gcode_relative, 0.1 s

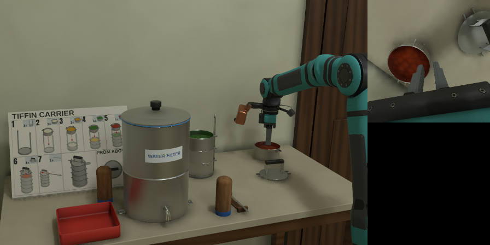R 766 22 93, 0 0 -100, -91 42 -1, 21. Base. Camera -800 772 679, 93 -23 -29, -24 -97 2

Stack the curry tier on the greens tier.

G91 G1 X0.0 Y0.2 Z-2.6
